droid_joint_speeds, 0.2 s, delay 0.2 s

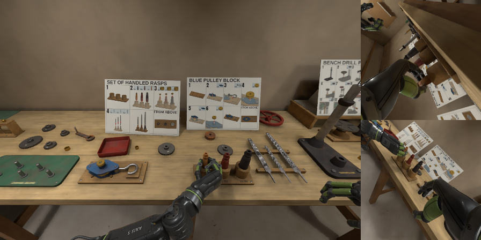R joints -20 38 67 127 93 -98 -29, 269 -420 117, 22 13 -97, 84 48 25, 48, tips 15 16 124, 24 78 125, 6 79 125, -10 41 65, -21 39 60. L joints 28 14 -69 116 -36 -46 -29, 450 -104 90, 100 0 1, 0 100 0, 16, tips 15 -30 124, 23 -62 125, 6 -60 126, -10 -43 56, -22 -42 51. Torso joints 332. Base. Camera 108 -4 518, 82 -1 -57, -2 -100 0

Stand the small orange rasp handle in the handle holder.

[0.00, 0.00, 0.00, 0.00, 0.00, 0.00, 0.00, 0.50, 0.000, 0.000, 0.000, 0.000, 0.000, 0.000, 0.000, 0.000, 0.000, 0.000, 0.000, 0.000, 0.000, 0.000, 0.000, -0.04, 0.01, 0.01, -0.04, -0.06, 0.06, 0.05, 0.99, 0.000, 0.000, 0.000, 0.000, 0.000, 0.000, -0.001, 0.004, -0.006, 0.000, 0.000, 0.000, 0.000, 0.000, 0.000, 0.000, 0.000, 0.000, 0.00]
